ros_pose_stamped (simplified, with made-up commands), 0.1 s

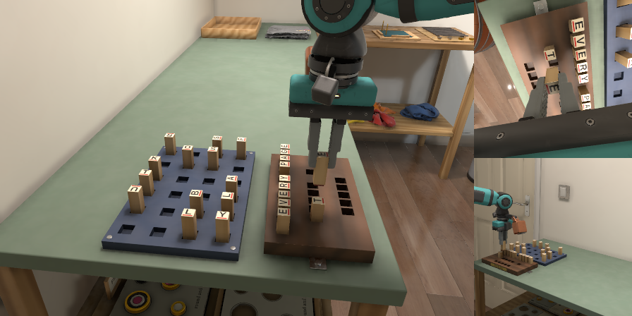R 627 279 103, 0 0 -100, 65 76 0, 17. Camera 299 655 371, 72 -49 -49, -56 -83 1
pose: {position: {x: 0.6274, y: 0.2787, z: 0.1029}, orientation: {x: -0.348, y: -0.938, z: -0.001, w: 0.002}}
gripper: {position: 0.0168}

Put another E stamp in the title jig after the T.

pose: {position: {x: 0.6272, y: 0.2787, z: 0.0944}, orientation: {x: -0.347, y: -0.938, z: -0.001, w: 0.001}}
gripper: {position: 0.0000}
